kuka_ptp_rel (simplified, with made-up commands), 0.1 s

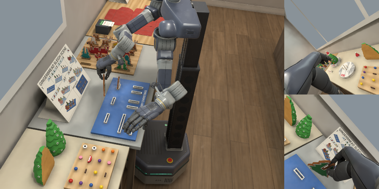R joints -41 72 -56 61 17 -104 75, 397 264 1091, 1 -3 -100, 100 7 1, 0, tips 16 37 124, 16 55 126, 6 43 68, -10 41 60, -21 40 55. L joints 91 44 2 93 50 -89 -37, 233 698 1169, 39 27 -88, -73 -49 -48, 96, tips 15 12 123, 21 -106 124, 4 -106 125, -13 -107 122, -28 -104 102. Torso joints 676. Base. Camera 283 1578 2128, -6 -75 -66, -100 2 6

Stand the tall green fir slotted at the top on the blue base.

R: PTP_REL {A1 -3.02, A2 -0.65, A3 0.14, A4 -5.18, A5 -1.07, A6 1.92, A7 3.13}
